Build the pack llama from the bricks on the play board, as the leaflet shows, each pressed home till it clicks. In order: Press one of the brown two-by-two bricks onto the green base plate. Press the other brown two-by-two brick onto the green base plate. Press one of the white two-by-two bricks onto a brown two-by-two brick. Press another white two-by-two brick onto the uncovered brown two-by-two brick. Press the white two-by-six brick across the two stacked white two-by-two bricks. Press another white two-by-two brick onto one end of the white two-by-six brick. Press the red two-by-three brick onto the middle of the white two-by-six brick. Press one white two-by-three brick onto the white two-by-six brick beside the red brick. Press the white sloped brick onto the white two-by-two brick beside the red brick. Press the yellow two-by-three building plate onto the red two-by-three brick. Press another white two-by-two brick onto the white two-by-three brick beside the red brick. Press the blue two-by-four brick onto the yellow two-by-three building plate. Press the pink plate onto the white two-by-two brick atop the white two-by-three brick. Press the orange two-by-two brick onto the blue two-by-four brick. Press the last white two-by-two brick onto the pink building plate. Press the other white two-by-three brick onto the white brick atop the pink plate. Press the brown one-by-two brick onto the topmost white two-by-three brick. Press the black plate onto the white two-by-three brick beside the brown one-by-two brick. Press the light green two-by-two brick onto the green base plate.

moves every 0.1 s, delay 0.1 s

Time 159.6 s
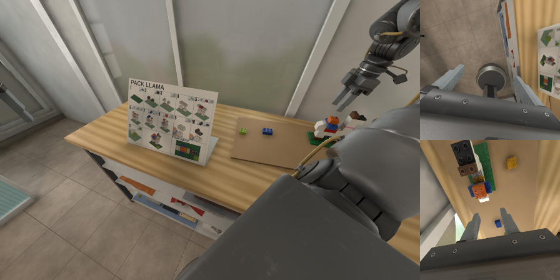C543 R620574379481598507468500405045e615496311 L381549313500600500578500563110e412492257 E461543

R450517508502501508500e517517494
R451520508503500508500
R451521508503500508500
R452521507502500508500
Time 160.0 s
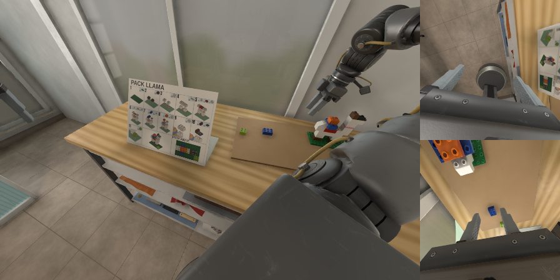C543 R602581382472595510467500406045e622505310 L381549313500600500578500563110e412492257 E461543

R451520507502500508500
R451520508503501508500
R451521508503501508500
R452521507503500508500
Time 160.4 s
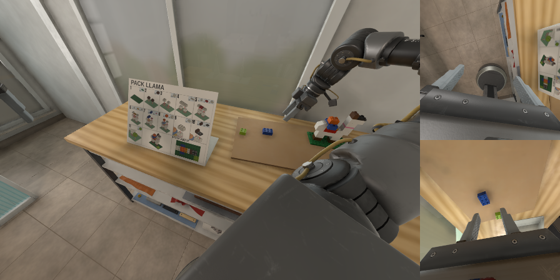C543 R578592386460591514466500406045e627518315 L381549313500600500578500563110e412492257 E461543

R452520507503500508500
R451520508502500507500
R452521509502500506500
R455522511
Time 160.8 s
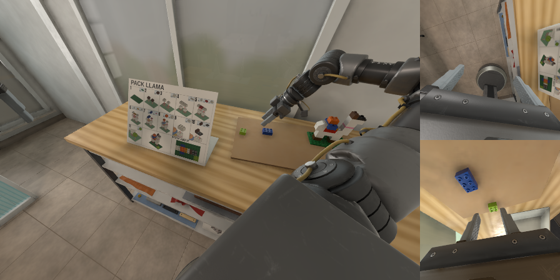C543 R557601390452586517466500406045e627530325 L381549313500600500578500563110e412492257 E461543

R459520512501500502500
R468516510
R479511507
R490505503
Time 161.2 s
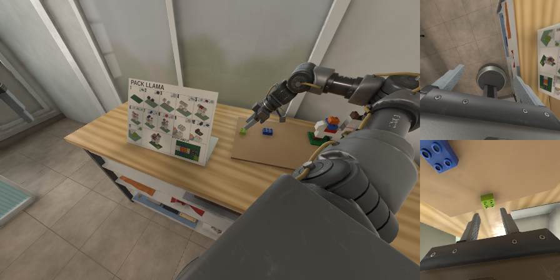C543 R545607393451585517466500406045e621544336 L381550313500600500578500563110e412492257 E461543

hold
R500499500
hold
R500501500
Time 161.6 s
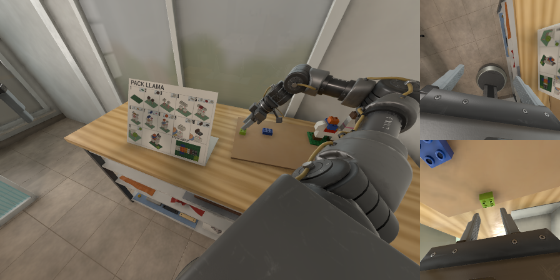C543 R544607394451585518466500406045e621545337 L381549313500600500578500563110e412492257 E461543

R500507500
R500513500500501500500
R500518500
R500520500
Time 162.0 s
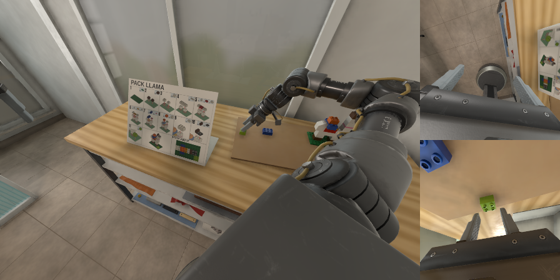C543 R544612394451585518466500406045e621545337 L381549313500600500578500563110e412492257 E461543

R501514500
R500507500
hold
hold
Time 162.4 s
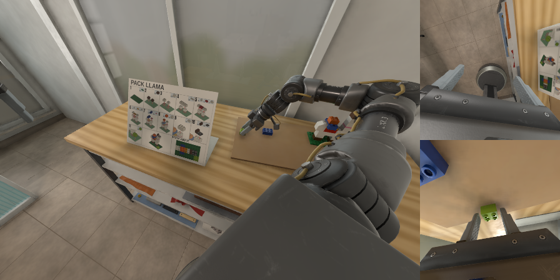C543 R544617394451585518466500406045e621546337 L381549313500600500578500563110e412492257 E461543

R500500500500500500460
R500500500500500500460
R500500499500500500460
R500499499500500500460
hold
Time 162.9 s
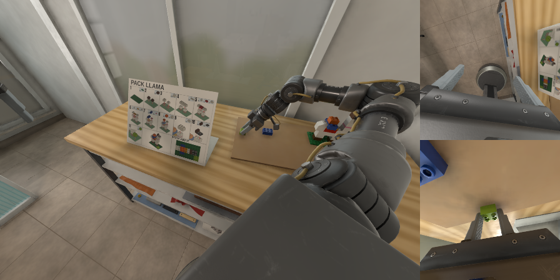C543 R544617394451585518466500406031e621546337 L381549313500600500578500563110e412492257 E461543

hold
R500499500
R500493500
R501486499
R507479497
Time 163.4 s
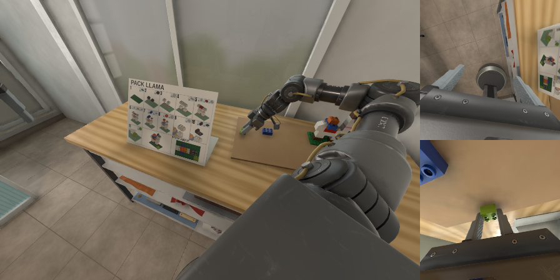C543 R544615394451585518466500406030e621545336 L381549313500600500578500563110e412492257 E461543

R517475494
R530477488
R541484482500499500500
R548488480
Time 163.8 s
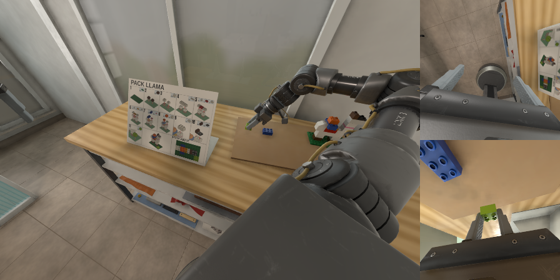C543 R557605389451585518466500406030e626531326 L381550313500600500578500563110e412492257 E461543

R550491479
R550492479
R550492479
R549492479500499500500
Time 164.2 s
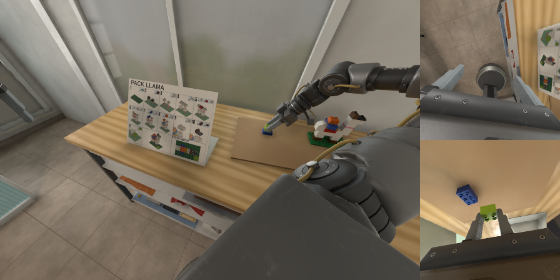C543 R576601381451585518466500406030e631520308 L381549313500600500578500563110e412492257 E461543

R549492479
R550492479
R550492479
R550492479499499499500
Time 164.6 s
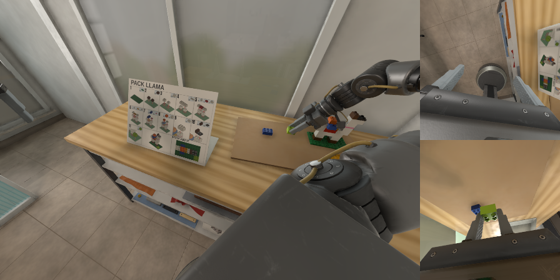C543 R600597370450585518467500406030e632514295 L381549313500600500578500563110e412492257 E461543

R549492479
R549492479
R549492479
R549494481500499500500
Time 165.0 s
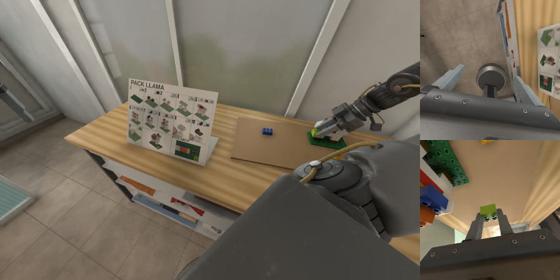C543 R619594362450585517468500405030e631509289 L381549313500600500578500563110e412492257 E461543

R550496484
R549504492
R548512500
R548519507
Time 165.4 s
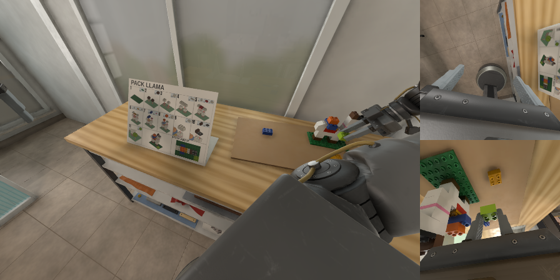C543 R641594357450585517469500405030e632512295 L381549313500600500578500563110e412492257 E461543

R546522512
R539523514
R528523513
R509523512
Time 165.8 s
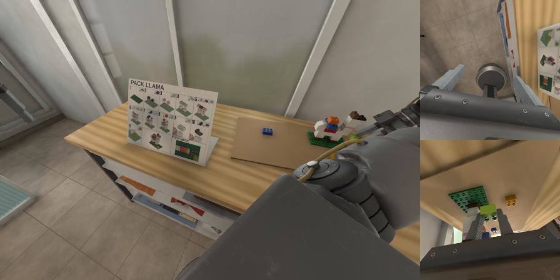C543 R661604361450585516469500405030e633527309 L381549313500600500578500563110e411492257 E461543

R493521510
R491516506
R495511502
hold
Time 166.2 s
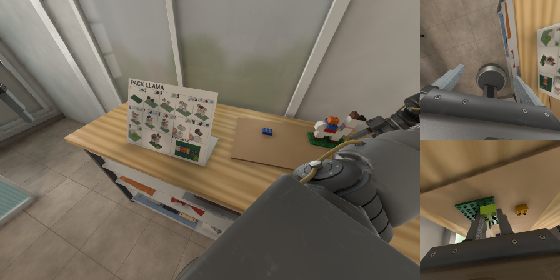C543 R659611364450585517469500405030e634531311 L381549313500600500578500563110e412492257 E461543

hold
R500500500
hold
R499500500
R498502500
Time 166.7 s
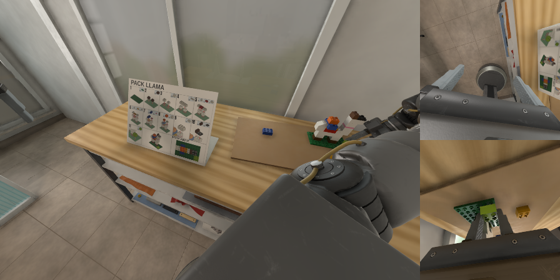C543 R658612364450585517469500405030e634531311 L381549313500600500578500563110e412492257 E461543

R498504500
R498504500500499500500
R499505500
R499505500
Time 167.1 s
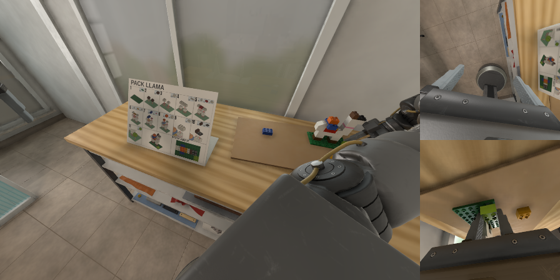C543 R658614365450585516469500405030e634532311 L381549313500600500578500563110e412492257 E461543

R500506500
R500507500
R500508500
R500508500
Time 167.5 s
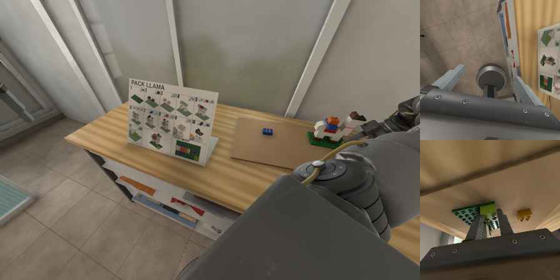C543 R658615365450585517469501405031e635534312 L381550313500600500578500563110e412492257 E461543

hold
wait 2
R500503500
R500501500499500500514
R500500500
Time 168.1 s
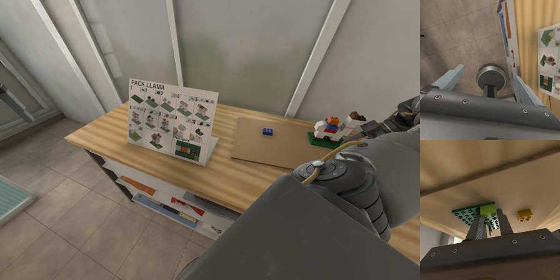C543 R658615365450585516469500405031e634533312 L381550313500600500578500563110e412492257 E461543

hold
hold
R500498500
R501494499500500499500
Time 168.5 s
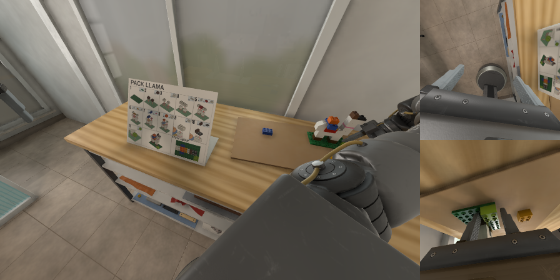C543 R658615365450585516469500405044e634533312 L381549313500600500578500563110e412492257 E461543

R505489498500500498540
R518485494498500495540
R531482489497500491540
R536479482496500488540
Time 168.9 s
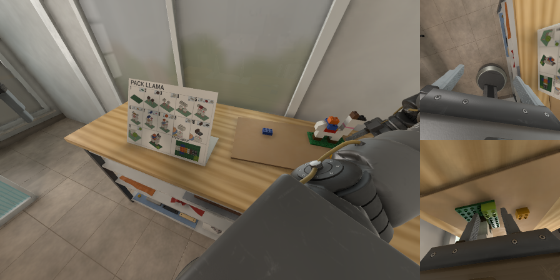C543 R663610363455588514469500405061e632530313 L381549313500600500578500563110e412492257 E461543

R535476475496500488540
R528471469497500488527
R520468467497500489500
R507478473497500491500
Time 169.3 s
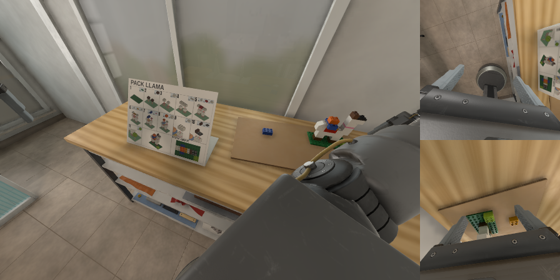C543 R677599351472595510469500405110e630518309 L381549313500600500578500563110e411492257 E461543

R496493484498500494500
R489507495499500497500
R488512501
R492509502
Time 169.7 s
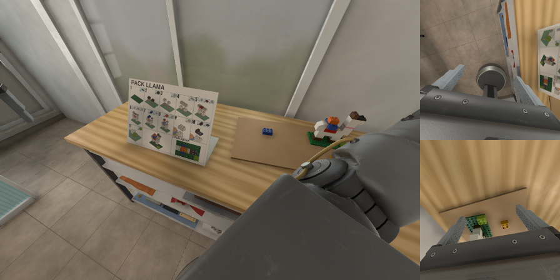C543 R675597346479598507469500405110e629511304 L381549313500600500578500563110e412492257 E461543

hold
hold
hold
hold
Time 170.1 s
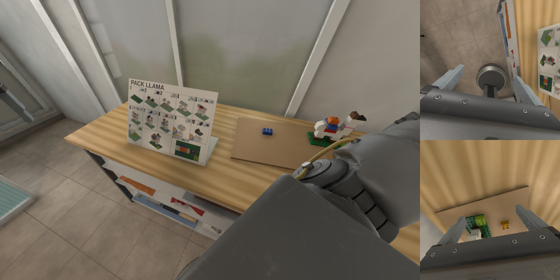C543 R674598346479598507469500405110e629511304 L381549313500600500578500563110e412492257 E461543

hold
hold
hold
hold
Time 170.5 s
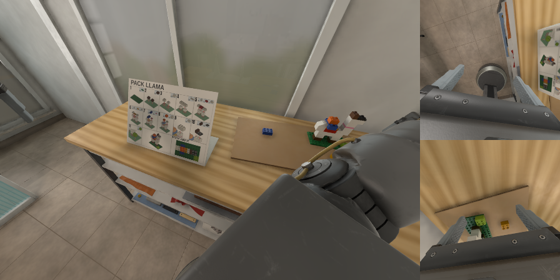C543 R674599346479598507469500405110e629511304 L381549313500600500578500563110e412492257 E461543

hold
hold
hold
hold
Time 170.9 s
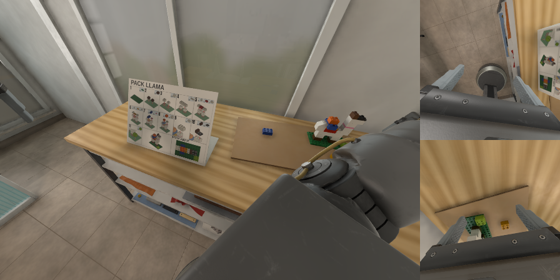C543 R674599346479598507469500405110e629511304 L381549313500600500578500563110e412492257 E461543

done
